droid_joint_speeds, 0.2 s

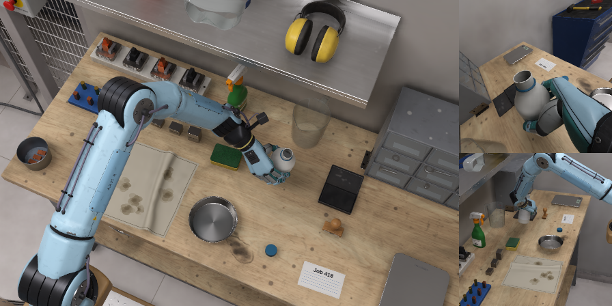R joints 0 57 -22 94 -53 39 -162, 780 -388 168, 51 -50 -70, -80 -57 -18, 61, tips 14 9 124, 21 83 125, 3 87 125, -13 84 121, -27 80 109. Torso joints 854. Camera 69 -527 1621, 42 18 -89, 40 -91 0

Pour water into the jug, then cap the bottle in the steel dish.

[0.07, -0.29, 0.06, 0.29, -0.21, -0.65, -0.04, 0.52, 0.000, 0.000, 0.000, 0.000, 0.000, 0.000, 0.000, 0.000, 0.000, 0.000, 0.000, 0.000, 0.000, 0.000, 0.000, 0.000]
